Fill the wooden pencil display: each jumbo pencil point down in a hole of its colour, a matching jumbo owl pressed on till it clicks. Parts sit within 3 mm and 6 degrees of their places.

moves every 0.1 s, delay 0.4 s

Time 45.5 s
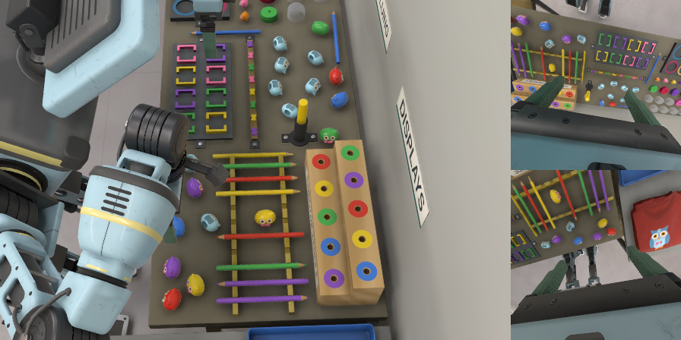C558 R471732377500600500496500400110e441701310 L486717462499600500504500600110e464688531

hold
R500497500e505505500 L500497500e505504499
R500491500e513510502 L499491500e512509496
R500485500e517510504 L499484500e515508494
R500478500500500499500e517505506 L500478500500500499500e512500492
R500473500e514497507 L500473500e504487494
R499475500e506487505 L499474500e498480497
R499479500e500482502 L499478500e497479499
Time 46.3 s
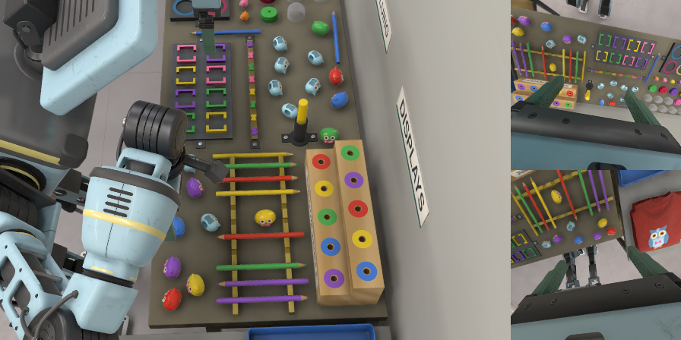C558 R471729377500600500496500400110e444703310 L485714462499600500504500600110e467690530

R500480500e498480501 L500480500e497479499
R500478500e497478501 L500479500e496478499
R500479500e497479501 L500480500e496479499
R500482500e497481501 L500482500e497481499
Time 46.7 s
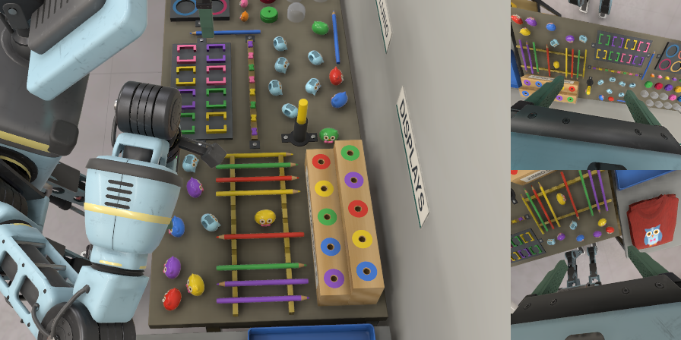C558 R471718377501600500496500400110e449702312 L485702462500600500503500600110e469685528

R500484500e497482500 L501484500e497482500
R501489500e496483499 L502489499500500501500e497484501
R502497500500500501500 L502497500
L501502500
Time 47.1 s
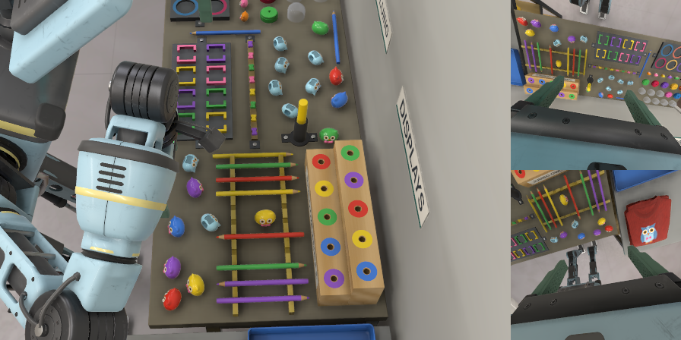C558 R471709377501600500496500400110e448692313 L485693462500600500504500600110e468676527

hold
hold
hold
hold
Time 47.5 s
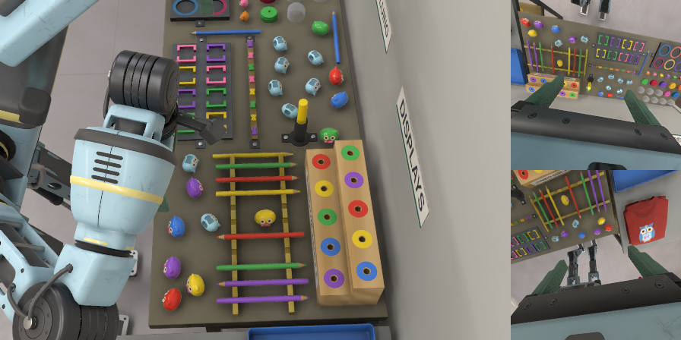C558 R471706377500600500496500400110e447686313 L486690462499600500504500600110e467669528

B500500494
B501500482
B501500467
B501501455
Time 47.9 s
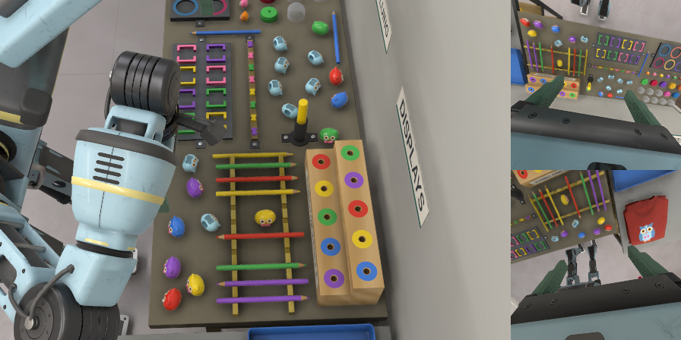C558 R471705377500600500496500400110e447686313 L486690462499600500504500600110e467670528

B502501445
B502501436
B502500431
B502500429
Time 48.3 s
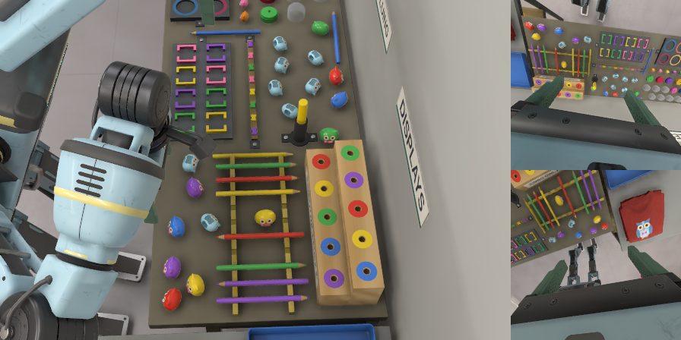C558 R468705373500600500490500400110e441686310 L487690457499600500509500600110e472670523

B502501429
B502501431
B502501437
B502500445
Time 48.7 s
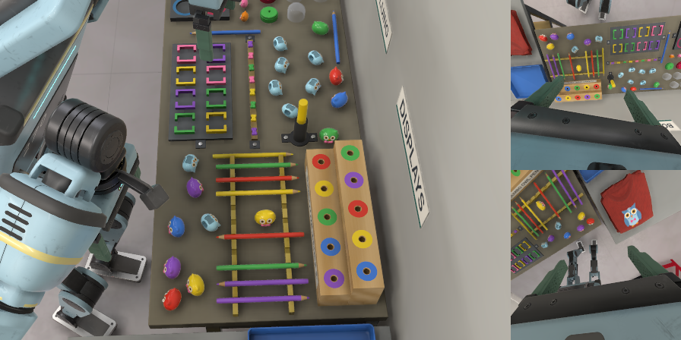C558 R453705356500600500469500405110e416686301 L490690433499600500530500595110e487670504

B502500456
L500500500 B501500468
B500500482
hold
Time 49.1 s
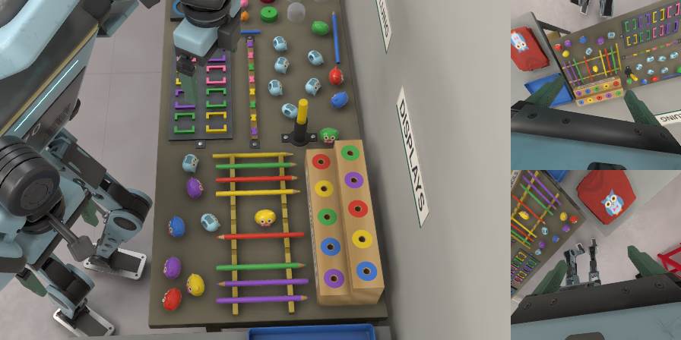C558 R436705343500600500450500413110e388686296 L488690411499600501549500587110e500670480

hold
hold
hold
hold
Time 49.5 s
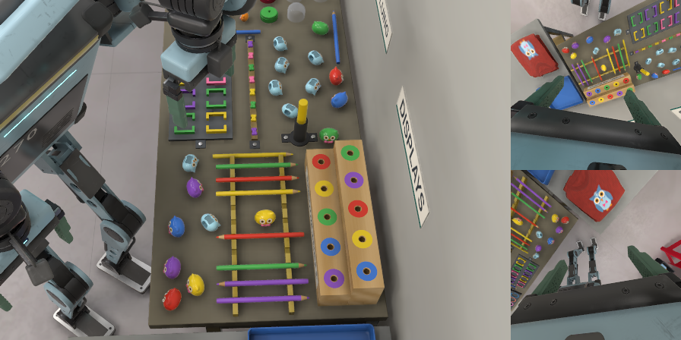C558 R428705338500600500443500418110e374686296 L486690402500600501556500583110e504670468

hold
L506508510500488499460e499493519
L512516522500475499460e497487538
L518522532499465499460e499494547
L521526538499458498460
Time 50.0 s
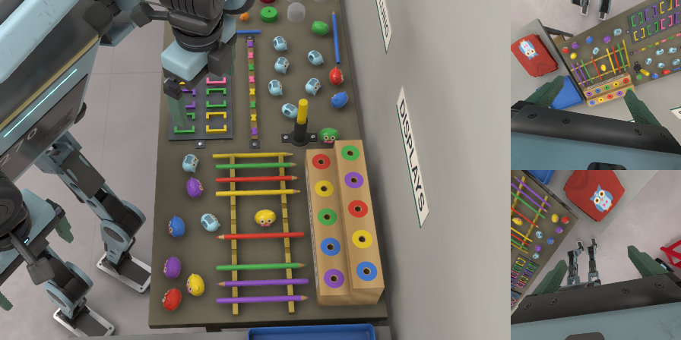C558 R428705338500600500443500418110e374686296 L486690402500600500556500583110e504670468

L522528540499455498460
L522529539498455498460
L522529539498455498465e497517546
L521529540498455498500e494517545
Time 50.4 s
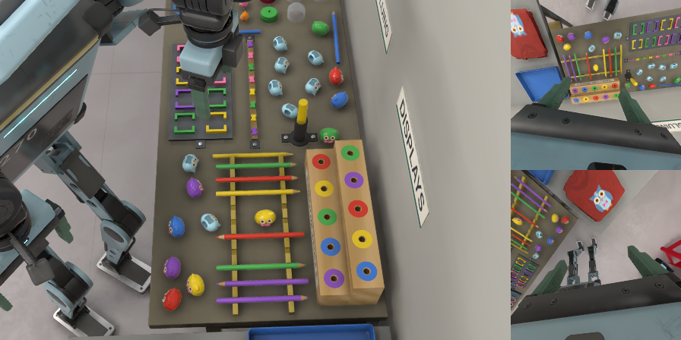C558 R428705338500600500443500418110e374686296 L489695409501600501533499594087e504667481

L521528539497454498500e492519542
L522528539497454498500e492526540
L522529539497455499500e490528538
L522529539496455498500
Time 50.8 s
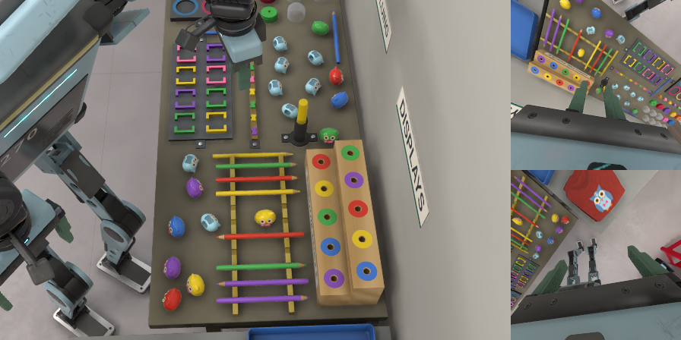C558 R428705338500600500443500418110e374686296 L500709428504600500458502591023e504674502

L522529539496455498500
L521529540496455498500
L521528540496455498500
L522529539495455498500
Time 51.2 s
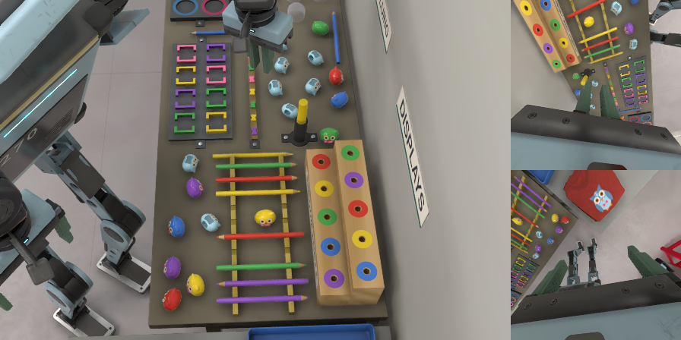C558 R428705338500600500443500418110e374686296 L509722446507600500410506542016e500685521

L522529539495455498500
L522529539494455498500
L522528539494455498500
L521528539494455498500
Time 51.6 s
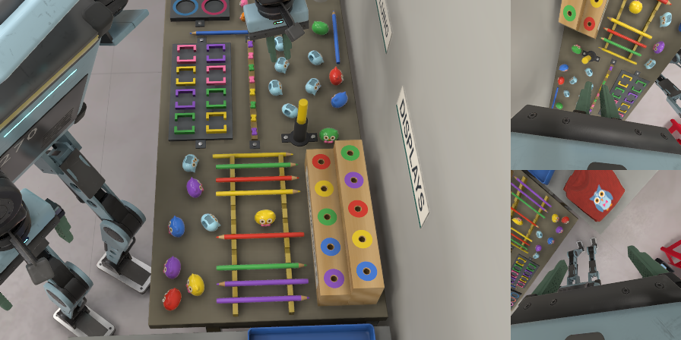C558 R428705338500600500443500418110e374686296 L519735464510599500404510474016e492697536

L521529539493455498500
Re500500499 L522529539493456498500e480514513
L522529540493456498500e483514510
L522528539492456498500
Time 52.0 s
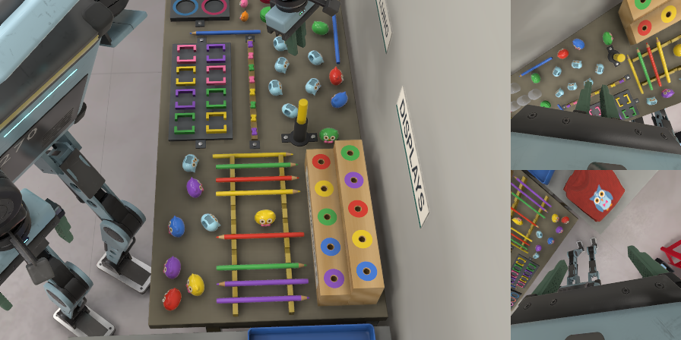C558 R428705338500600500443500418110e374686296 L528748481513599500443508418016e482706546

L521529539492455498500
L522528539492455498500
L522529539491456498500e495504502
L522529540491456497500e497505501
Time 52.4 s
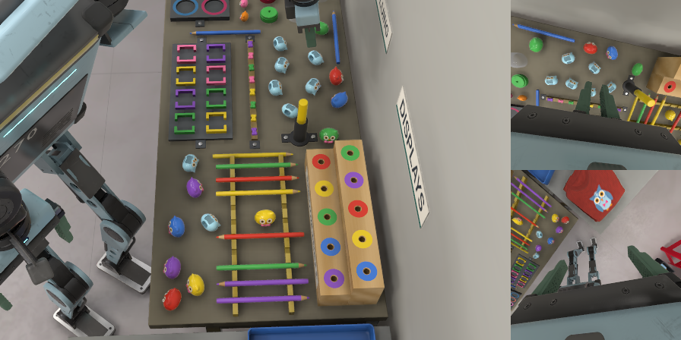C558 R428705338500600500443500418110e374686296 L538761499516599500509498400016e473712552

L522528540490456497500e501503499
L521527538490457498500e505501497
L518522531492464498500e508498496
L513517522494474499500e508495496
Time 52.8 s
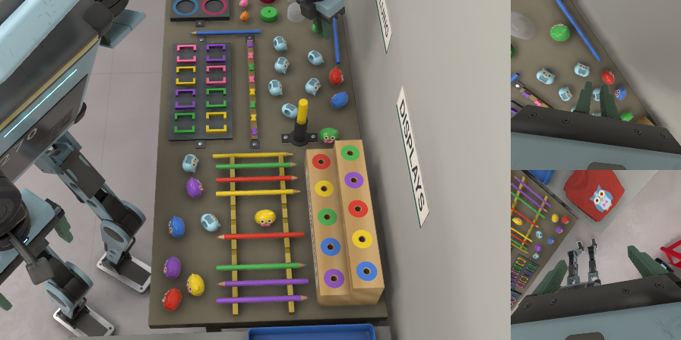C558 R428705338500600500443500418110e374686296 L547774516519598500570486430016e470714554

L507508511497486499500e507495497
hold
hold
L500500500
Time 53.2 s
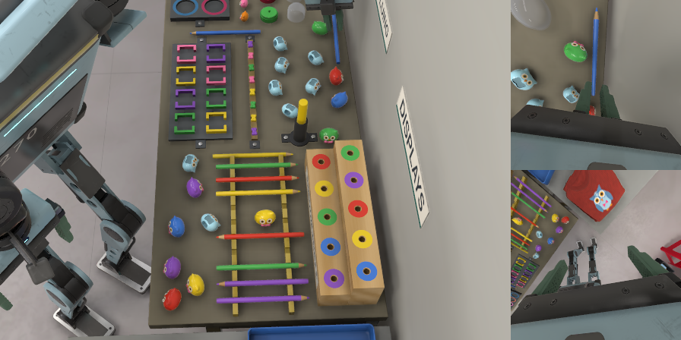C558 R428705338500600500443500418110e374686296 L555785532522597500596478481016e471714553

L500503500
L500513501
L500524502500501500500
L500528501
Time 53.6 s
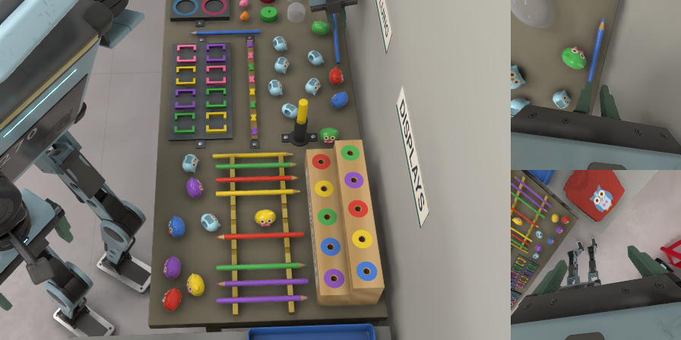C558 R428705338500600500443500418110e374686296 L558788536524597500597476500016e473713552

L500525500
L500515500
L500506500500500500491
hold
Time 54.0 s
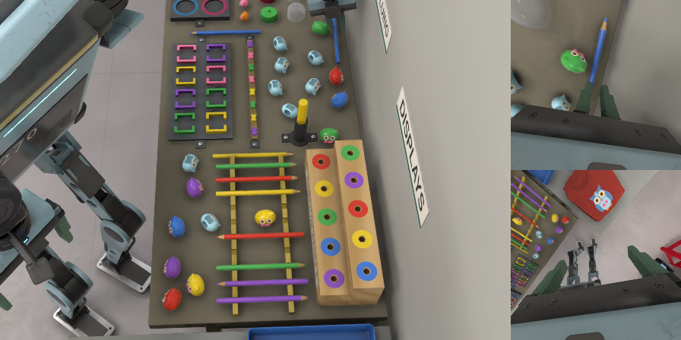C558 R428705338500600500443500418110e374686296 L558794537524597500597476499016e475712551

hold
hold
L500498500e501498501
L500486500e495497504
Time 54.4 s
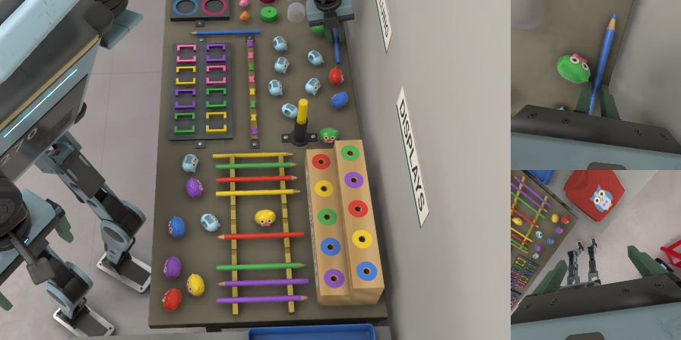C558 R428705338500600500443500418110e374686296 L558801537523597500597477499014e478712549

L499471500e488498509
L492460500
L483456500
L470461499
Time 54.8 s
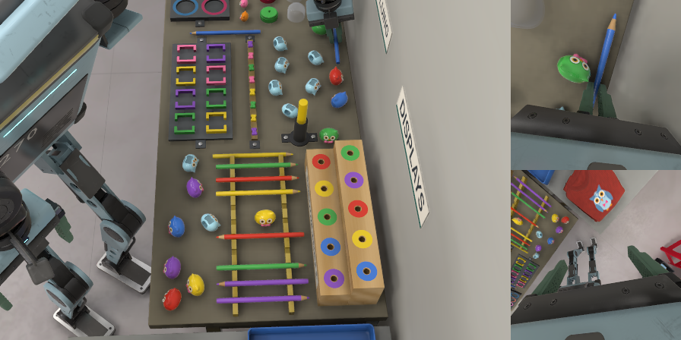C558 R428705338500600500443500418110e374686296 L558801537524597500597476499009e478711549

L458471496
L455476487501502500500
L461478476502508498500e468504510
L476482462506522494500e482502505
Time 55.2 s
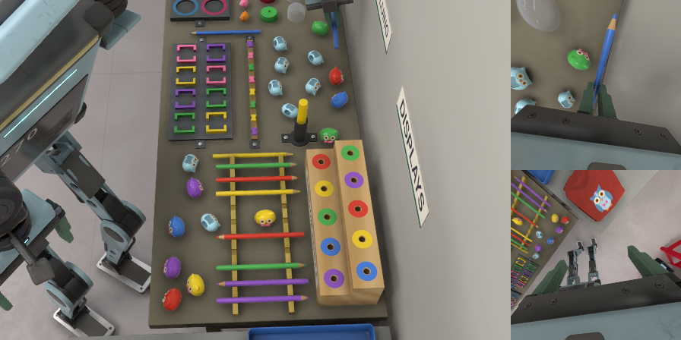C558 R428705338500600500443500418110e374686296 L554785536524597500597476499009e469711554

L491486451511535490500e499500500
L502491446515541489500
L509493445517541488500
L511493446519540488500
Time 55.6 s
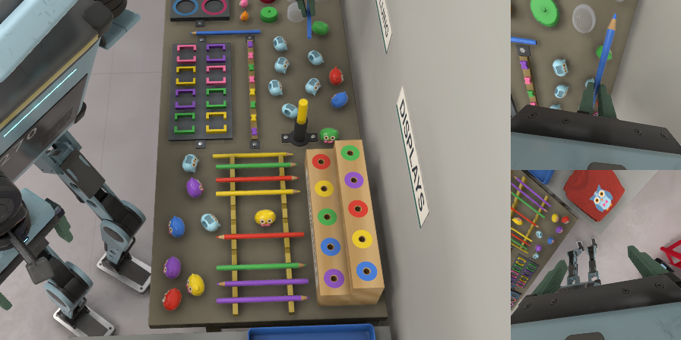C558 R428705338500600500443500418110e374686296 L536772531526597501596474493009e452712561

L510493446521539488500
L510493446523538488500
L511493446524537488500
L511493446526535488500
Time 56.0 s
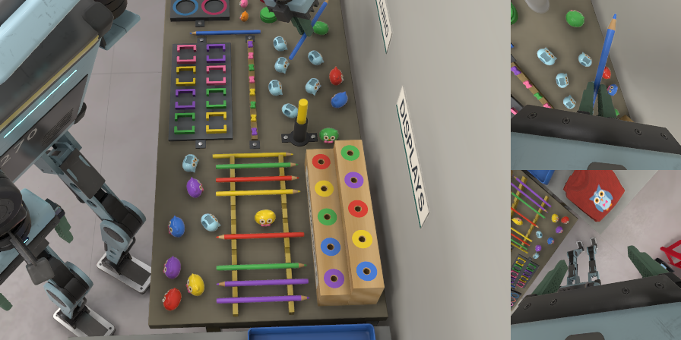C558 R428705338500600500443500418110e374686296 L536768508542591501570468436009e457710559

L510493446528534488500
L510492446530532488500e546500461
L511491447531531488500e543499455
L511491447533530488500e540498451
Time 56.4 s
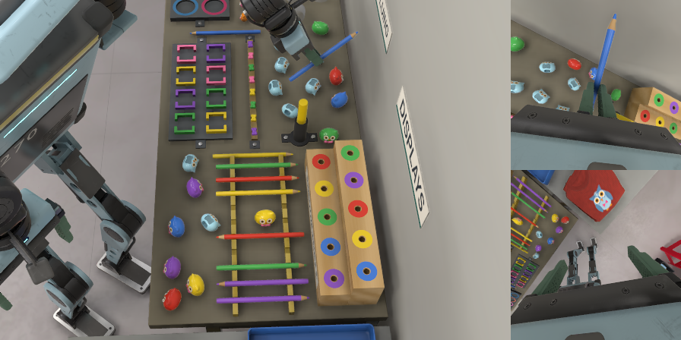C558 R428705338500600500443500418110e374686296 L541764485559581502516490402009e474708551

L510493447534528489500e536499448
L510491446535526488500e532497443
L509492447537524488500e527494440
L509492447538523489500e522489438
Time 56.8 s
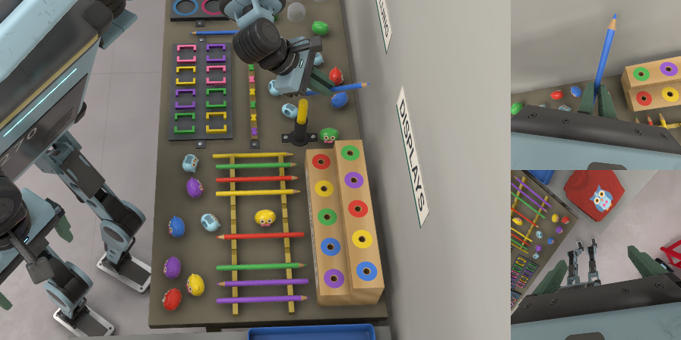C558 R428705338500600500443500418110e374686296 L546761461573568502469536412009e494708534

L510491446539521489500
L510491446540519489500
L509490446541518489500
L507492447542516489500
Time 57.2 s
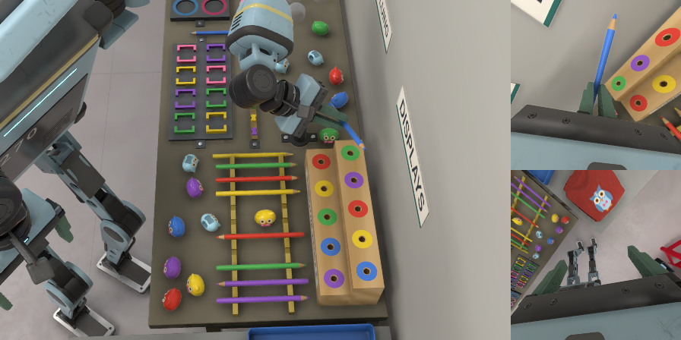C558 R428705338500600500443500418110e374686296 L550757437585553503452579462009e509707509

L507492446542514489500e491486432
L505493446543511489500
L504493445543509489500
L502496446544507490500
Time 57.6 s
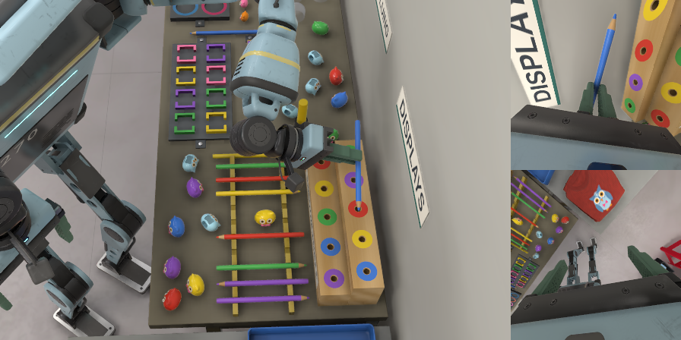C558 R428705338500600500443500418110e374687296 L555754413593536504465589529009e514701480

L501495447543506490500
L499497456536504491500
L499499467527502494500
L499501483515500497500
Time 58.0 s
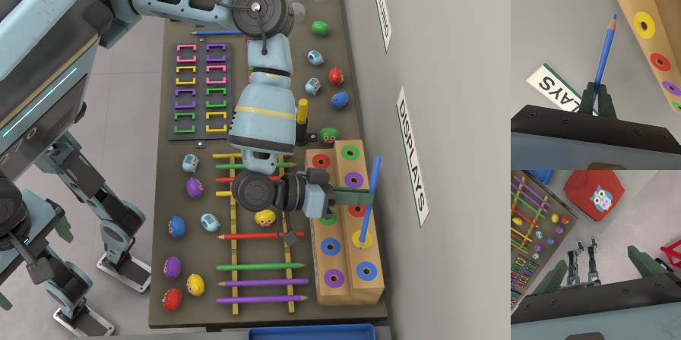C558 R428705338500600500443500418110e374686296 L558750389598517504487554583009e508697450

hold
L500501501
hold
L500501500
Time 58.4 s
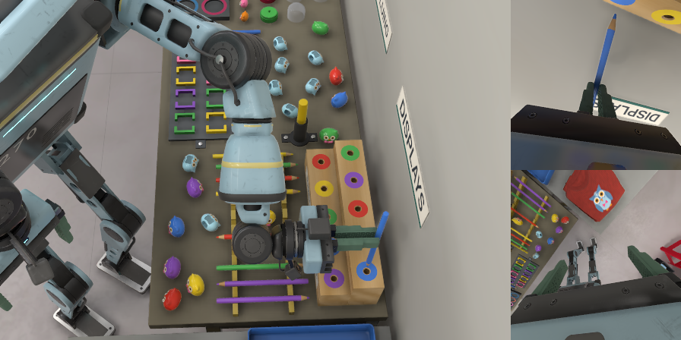C558 R428705338500600500443500418110e374686296 L558749369600501503496503600009e496701429

L501507500
L501513500
L500513500
L500510500
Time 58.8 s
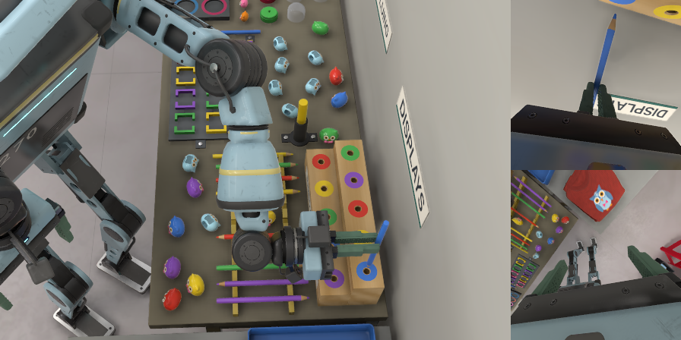C558 R428705338500600500443500418110e374686296 L558749368600500504496499600009e495702428

L500506500
L500502500
hold
hold
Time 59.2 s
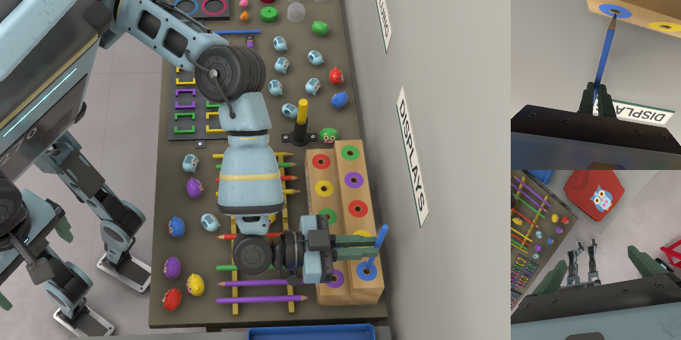C558 R428705338500600500443500418110e374686296 L558753368600501504496499600009e494705427

L500511500
L500521500
L500525500
L500521500
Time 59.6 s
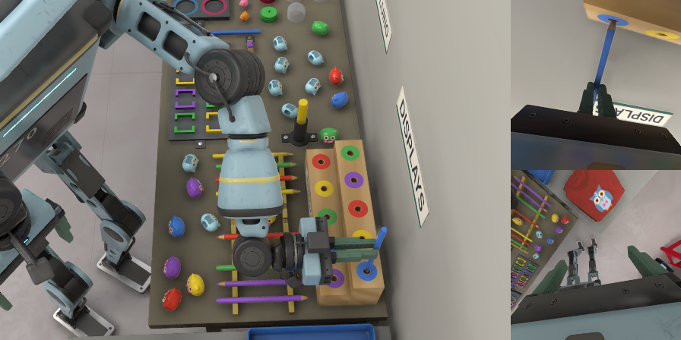C558 R428705338500600500443500418110e374686296 L558754368600500504496499600009e494707427

L500513500
L500505500500500500511
hold
hold
